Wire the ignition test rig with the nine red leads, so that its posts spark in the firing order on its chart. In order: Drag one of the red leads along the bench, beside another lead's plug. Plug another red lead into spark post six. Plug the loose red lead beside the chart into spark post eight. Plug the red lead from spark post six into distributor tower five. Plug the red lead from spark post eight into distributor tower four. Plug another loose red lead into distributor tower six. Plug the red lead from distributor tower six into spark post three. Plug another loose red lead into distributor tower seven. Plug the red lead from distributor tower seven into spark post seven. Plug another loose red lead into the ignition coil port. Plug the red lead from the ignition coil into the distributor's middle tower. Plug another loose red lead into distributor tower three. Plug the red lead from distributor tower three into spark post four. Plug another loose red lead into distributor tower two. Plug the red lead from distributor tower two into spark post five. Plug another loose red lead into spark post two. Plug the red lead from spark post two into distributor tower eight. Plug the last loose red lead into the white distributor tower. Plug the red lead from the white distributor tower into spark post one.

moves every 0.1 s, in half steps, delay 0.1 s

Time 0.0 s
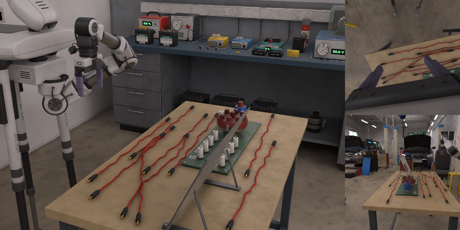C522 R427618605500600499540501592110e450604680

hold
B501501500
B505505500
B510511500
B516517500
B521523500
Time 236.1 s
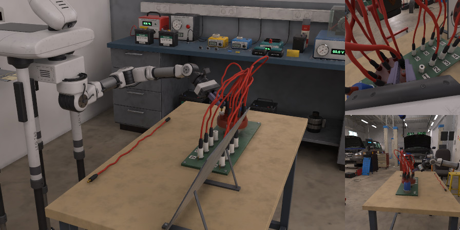C522 R557654670560550437427499431014e444643747

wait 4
R504510504
R509522508
R507528507
R503522503
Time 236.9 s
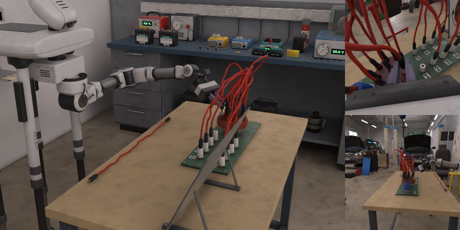C522 R558656671560550437428499431014e444644747

R500518500
R500518500
R500524500
R500526500
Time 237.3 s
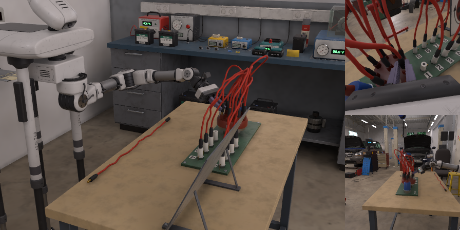C522 R558659671560549437427499431014e444647747

R501526501
R501528501
R501528501
R501524501504500504500
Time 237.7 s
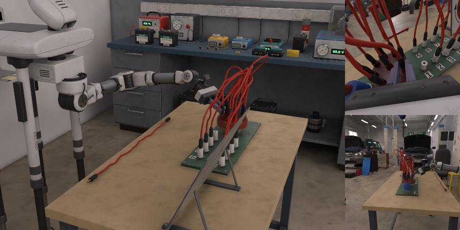C522 R558662671560548436427500431014e444649748

R501508501
R501496501
R501494501
hold
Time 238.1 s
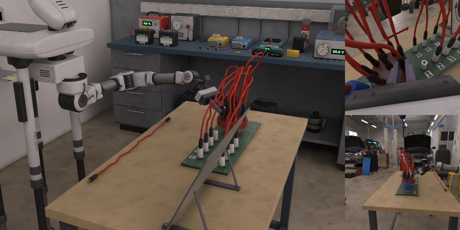C522 R558662671560549437427500431014e444649748

hold
hold
hold
R500498500500500500500
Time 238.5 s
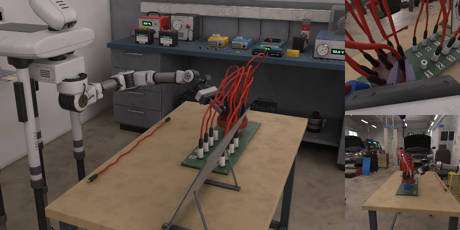C522 R559662671559550437427499431014e444648747

hold
hold
hold
R500500500
hold
hold
hold
R500500500500500500512
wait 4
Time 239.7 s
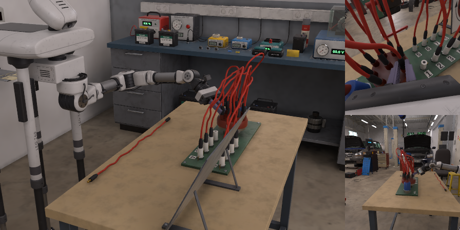C522 R559662671559550437427499431017e444648747

hold
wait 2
R488490513504504501500
R474480525509510502500
R459478536514518505500
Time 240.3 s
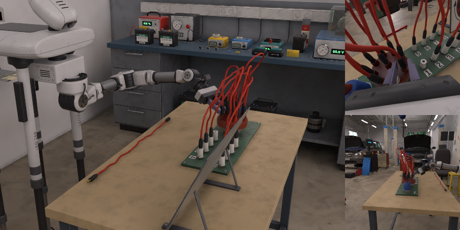C522 R557661672558552437426500433026e444647748

R452488535519524509500
R446500532522528512500
R446510529523530513500
R445516528525532512500
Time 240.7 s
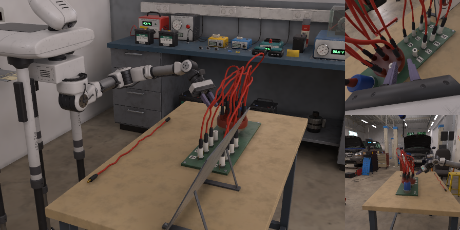C522 R547659679544563436416503446026e441644749

R445516528526532513500
R445516528526532513500
R446516529526532513500
R446516529526532513500
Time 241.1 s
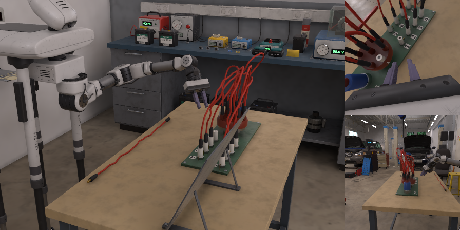C522 R536663684525577441406504466026e440640750

R445514531525534512500
R446512532522536509500
R449512535517538505500
R451512536517536502500
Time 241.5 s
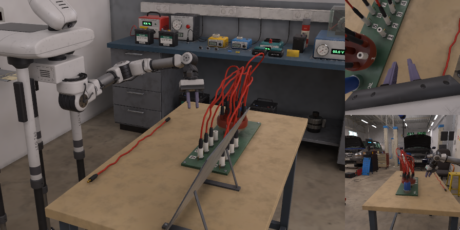C522 R525665690506586450401501489026e440636749

R452514537521534501500
R455518537530528497500
R461522537535520494500
R462522536538514491500
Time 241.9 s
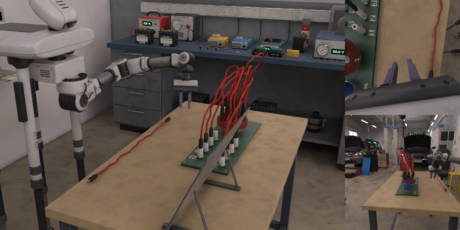C522 R516669697498594465401502511026e437634751

R463522537539512490500
R465522535539514490500
R465520535538514491500
R465520535538512491500e466462504
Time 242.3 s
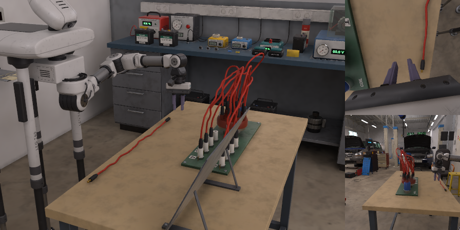C522 R509673704502600491402504521026e430628753

R468520535539512490500
R467522533539514490500
R467522533539514490500
R469522531536512490500
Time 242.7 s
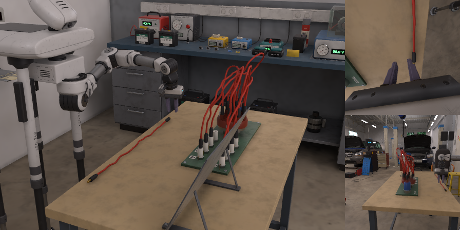C522 R502677711510598517405504531026e424621753

R470522530536512490500e483492504
R474520525532512492500e490512507
R478518521527510495500e495512506
R486512515518506495500e496502502
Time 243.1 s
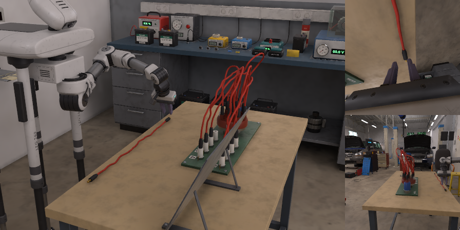C522 R496682717518590539408501539026e420619754

R492506509513504495500
hold
R499502501503500500500
hold
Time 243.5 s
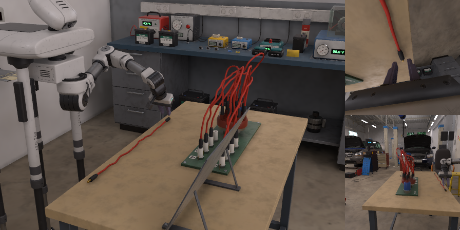C522 R495683718521587545409501542026e419619754

hold
hold
R503516503
R506532505499498501500
R507540510
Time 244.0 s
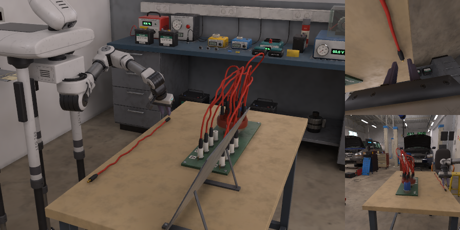C522 R495684718521586546409500541026e419619754

R508536512
R505528513
R505522510
hold
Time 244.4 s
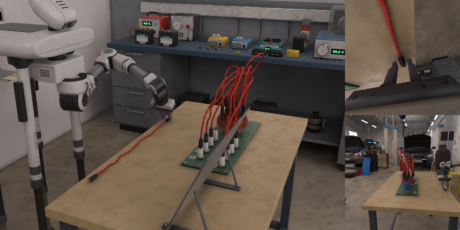C522 R496691721520587545409500540026e421623755

hold
hold
R500500500500500500473
hold
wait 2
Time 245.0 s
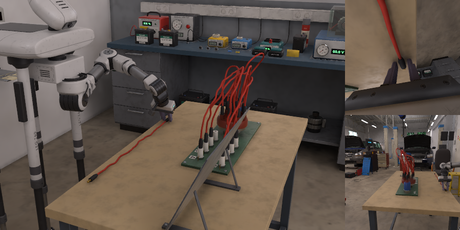C522 R497693721520587545409500540026e421623755

hold
hold
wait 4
R500490500494498500500
R500480497486494503500
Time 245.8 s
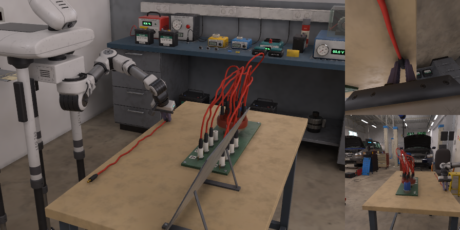C522 R497693721520587545409500540014e421623755

R501468493478490507500
R505464488473486508500
R514466485468484508500
R522470479465484509500
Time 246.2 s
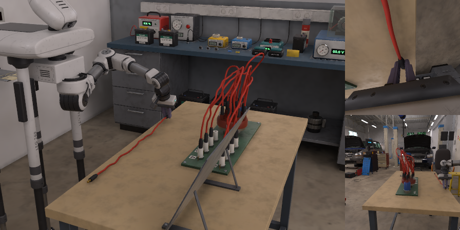C522 R497687720514593535406502535014e419624756

R527472476464484510500
R530472473464482510500
R531472475464480510500
R533472473464480507500
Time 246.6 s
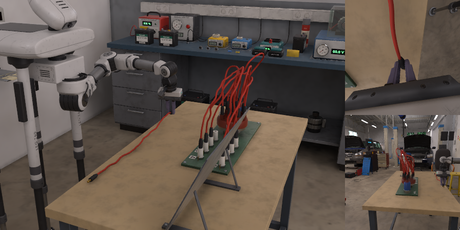C522 R502681716505599512403503523014e422627756

R534472472465480506500
R537472472463478504500
R540470471465476503500
R540472471467474500500
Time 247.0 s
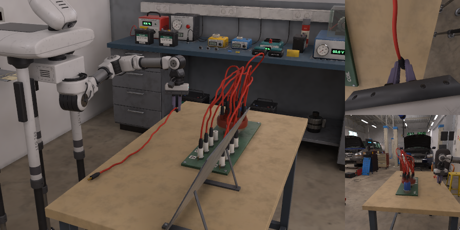C522 R509675710501599487400502508014e427631755

R541472470469472498500
R541472470470470497500
R544474470472470496500
R544474470472470496500
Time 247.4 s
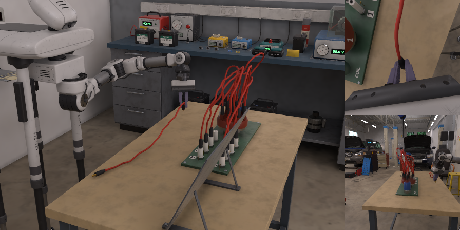C522 R517670705506594466401502489014e431635754

R547474470471468493500
R548474468473468491500
R550474467473470488500
R550478467473470488500
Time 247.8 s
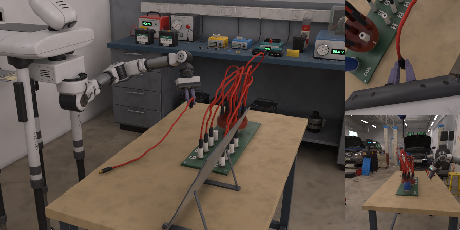C522 R526664699518585451405502468014e433639754

R551478468472470486500
R552478467474468484500
R554480465475468483500
R555480464478468483500
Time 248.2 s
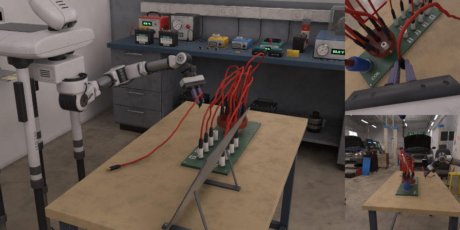C522 R537660693537573442414502448014e433644754

R561482463478470483500
R565480462478470483500
R564484463478474485500
R555486467482478487500
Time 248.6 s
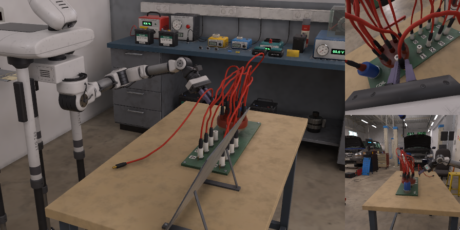C522 R549656685557559442428502431014e436646753

R541490476488484492500
R526492483493490493500
R512496492
R504500498499498499500
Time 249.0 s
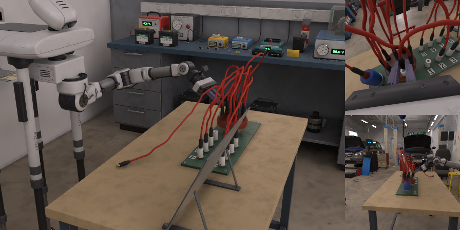C522 R557653680567550444436500423014e439646750

hold
hold
hold
hold
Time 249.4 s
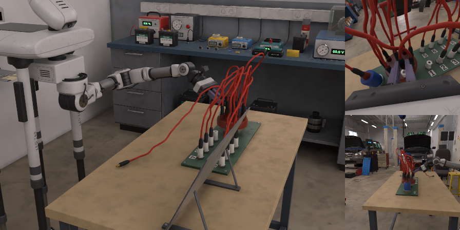C522 R558653680568549445437500422014e440646750

hold
hold
hold
hold
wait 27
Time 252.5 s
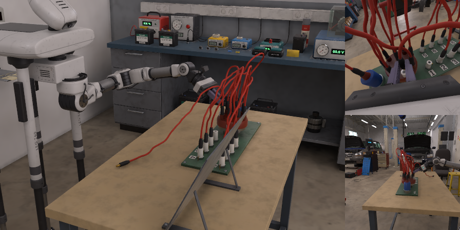C522 R558653680568549445437500422014e440646750

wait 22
R503512503
R505526507
R505530507
R502524504
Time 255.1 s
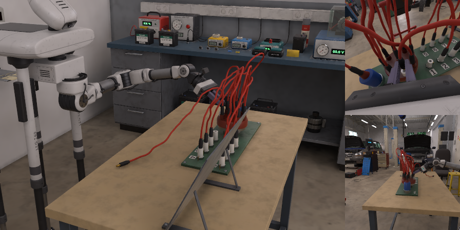C522 R559657681567549445437500423014e440648750

R500518500
R500518500
R500522500
R500526500
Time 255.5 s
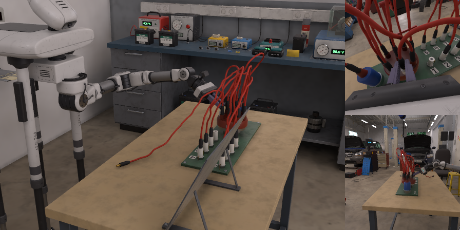C522 R559660681568548445437500422014e439650751

R500526500
R501528499
R501530499
R501522499
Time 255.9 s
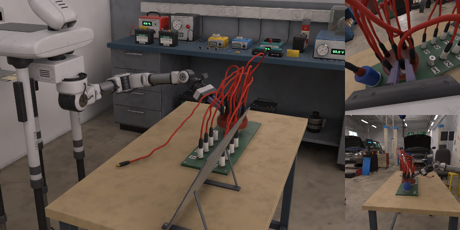C522 R559662681569547444437500422014e439652751

R501510499
R501498499
R501496499
hold
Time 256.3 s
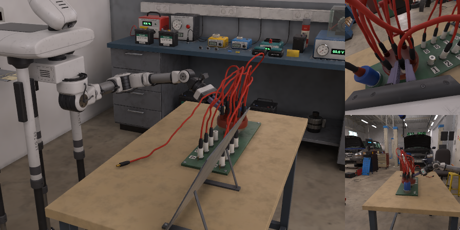C522 R559662681568549445437500422014e439652751

hold
hold
hold
R500500500500500500500
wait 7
R500500500500500500513
hold
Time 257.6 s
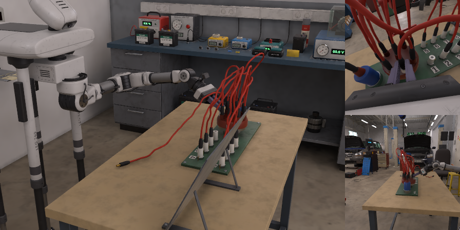C522 R559662681567549445437500422014e439651751

hold
hold
hold
hold
R486490512502496504500
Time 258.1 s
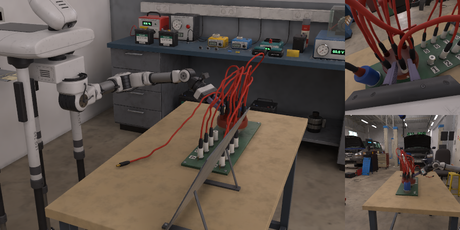C522 R559662681567549445437500422027e439651751

R471480520503492508500
R453478519508488515500
R444486505512484522500
R437496488517482529500
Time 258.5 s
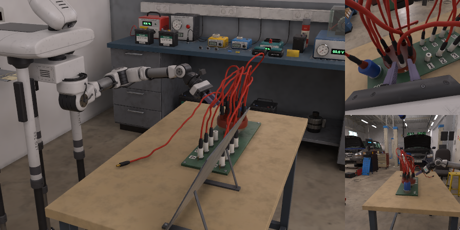C522 R552659684567556451442498419027e435645753

R435500473517478532500
R433504466517478532500
R432506465517478532500
R431504463517478532500e510428468
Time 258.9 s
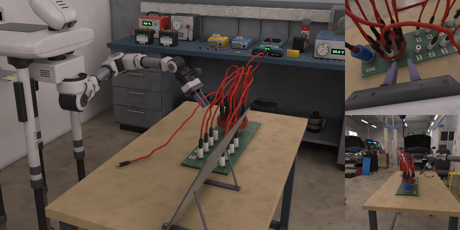C522 R539659678559574467455496411027e432627751

R430504460517478532500e524456468
R429504456516478533500e538486470
R427508452514476532500e550504470
R424510444511476532500e557508465
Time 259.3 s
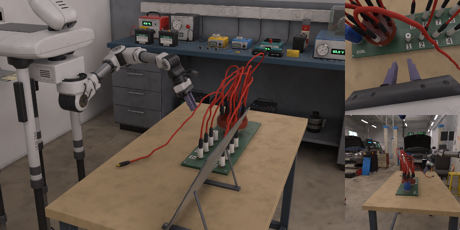C522 R525659670544588483470497405027e436617745

R421512435510474531500e562514459
R418516427507474531500e559500451
R416520423505472529500e553484443
R414522419503470530500e556494442
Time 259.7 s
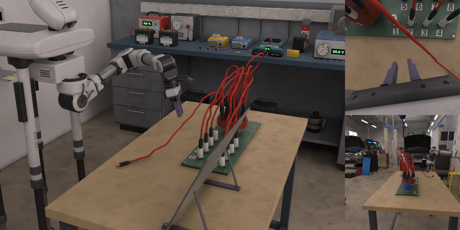C522 R509662656527596495488498401027e447618738

R414524416503470530500e561514442
R416526414500472530500e557516441
R414528416497472530500e547508443
R416530417494472530500
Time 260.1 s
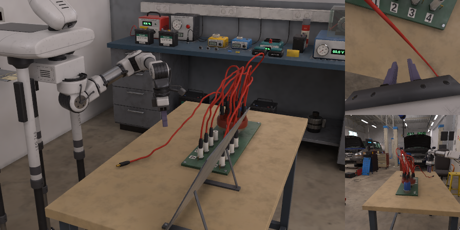C522 R493667639507600499508499400027e459619726

R417534419491472530500
R420536421490472529500
R422534425489472530500
R429532432489472530500
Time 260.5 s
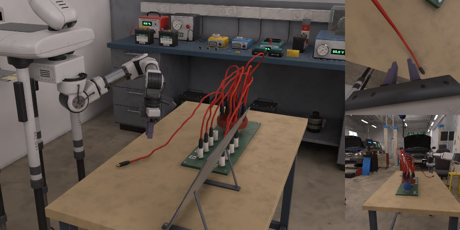C522 R476674623487599493528497404027e466620717

R438530438489472530500
R447526443489474530500
R451522447490474529500
R461520456490478526500
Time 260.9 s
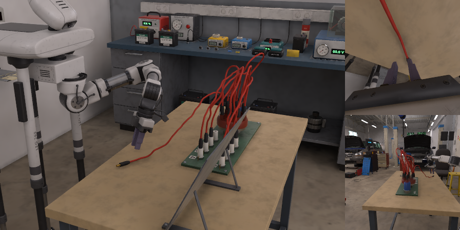C522 R464680610469593481546497411027e471626711

R469516466492482520500e511540497
R479510478492486514500e506530500
R487506485495490509500e503518500
R494502492
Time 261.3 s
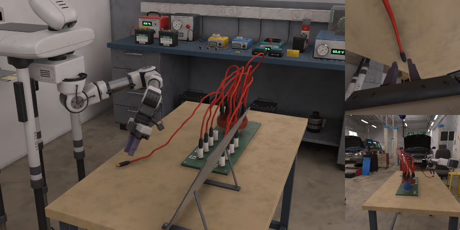C522 R458682604460588472556500417027e473633710

hold
hold
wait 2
R494516495
R488530489499498501500
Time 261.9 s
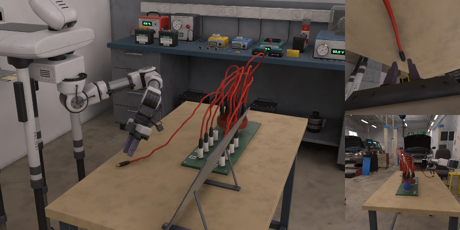C522 R458683603460587471557500418027e473634710

R484538488
R485536489
R487530491
R490522493
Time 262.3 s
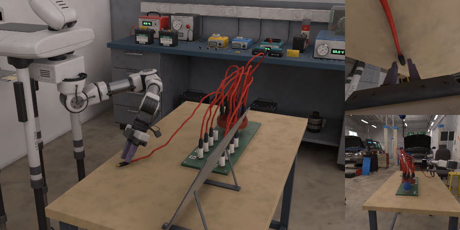C522 R455689601459587471558500419027e474637709

R494512497
hold
R500500500
R500500500500500500473
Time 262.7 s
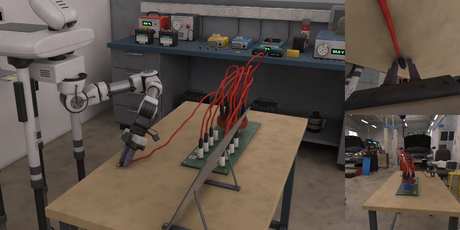C522 R454692600459587471558499419027e475638708

hold
R500500500
hold
hold
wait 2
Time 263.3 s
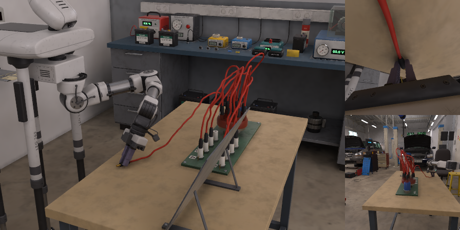C522 R454692600459587471558500419014e475638708

hold
hold
hold
R501480501501502499500
R507462504503504497500
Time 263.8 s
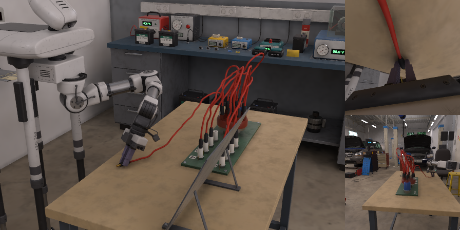C522 R454692600459587471558500418014e475638708

R523454513505508488500
R541460524509514478500
R554468533510518471500
R561474537513522468500
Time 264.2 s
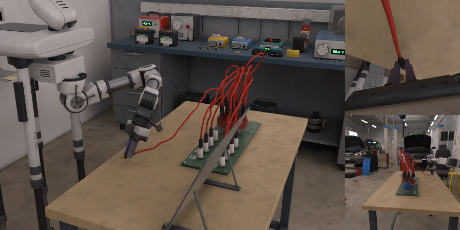C522 R459684604467592477552498415014e474631707

R567478540514522467500
R565476538514522467500e487460499
R565476538513522465500
R565476538513522465500e490482507
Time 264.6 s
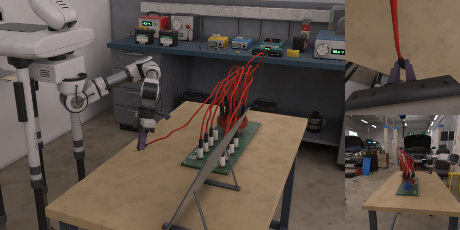C522 R472679612486598489538496408014e471622707

R568476538513522465500e495496509
R570478540513522465500e493498513
R573480542511522467500
R573482545510522466500
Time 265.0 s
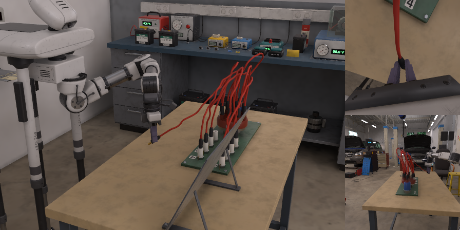C522 R486674620509600499522497403014e469620709

R576486548507522466500
R577490549504522463500e479514549
R581492550503522464500e484538556
R583494552500524465500e478542559
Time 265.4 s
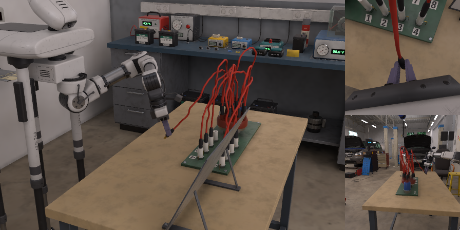C522 R501672630532595500506498400014e465618716

R584496553500524465500
R582496553498522463500
R578494548497522465500
R577492543494524465500
